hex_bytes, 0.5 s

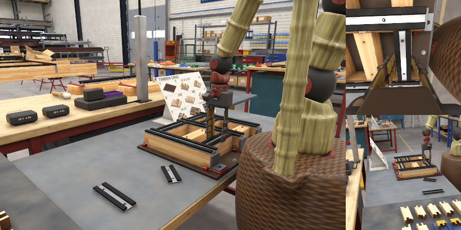R 174 340 907, 0 100 0, 76 0 -66, 45. Base. Camera 436, 0 27 96, 100 0 0

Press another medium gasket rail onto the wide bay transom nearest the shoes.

80780B8008008008008F3800800800
